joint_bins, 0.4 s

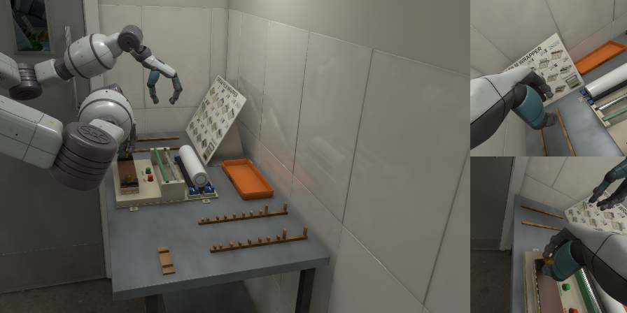R joints 80 10 -86 98 45 -60 32, 567 287 892, -1 0 -100, 51 86 0, 16, tips 21 41 153, 34 76 154, 9 77 154. L joints 47 51 -14 102 47 -81 19, 732 445 1033, -1 -1 -100, -100 -2 1, 41, tips 21 -27 153, 33 -88 154, 9 -89 154. Torso joints 518. Base. Camera 522 -1140 1476, 28 88 -39, 96 -28 5

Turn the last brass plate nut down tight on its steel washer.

108 110 137 133 60 49 244 2 129 132 126 128 127 128 128 127 128 128 128 128 128 128 128 128 86 128 128 128 128 128 128 128 128 128 128 128 128 128
